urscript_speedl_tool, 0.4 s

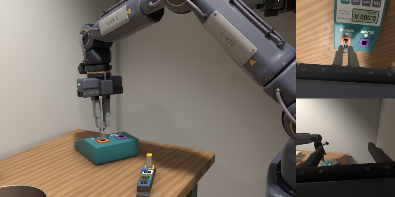R 274 -74 1066, -98 7 17, 18 5 98, 110. L -120 245 862, 6 99 -9, 84 0 55, 12. Camera 350, 0 20 98, 100 0 0

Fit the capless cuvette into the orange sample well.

speedl(in_tool([0.000, 0.000, 0.000, 0.00, 0.00, 0.00]), a=5) # right
rq_move(0) # right
speedl(in_tool([0.001, 0.001, 0.009, 0.00, 0.00, 0.00]), a=5) # left
rq_move(254) # left
